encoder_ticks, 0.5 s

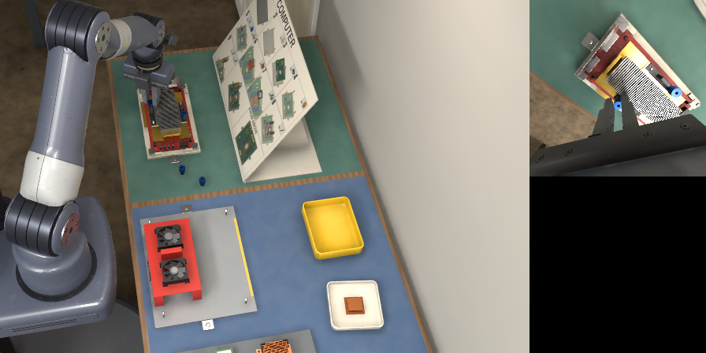R joints -59 44 81 1 55 0, 308 425 878, -1 0 -100, 86 -51 -1, 14. Torso joints 485. Base. Camera 236 -845 2269, 17 57 -80, 98 -21 6
1371,2554,2966,2054,2672,2043,14,485,0,0,2048

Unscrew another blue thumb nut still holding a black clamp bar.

1362,2549,2976,2048,2665,1282,10,484,0,0,2048
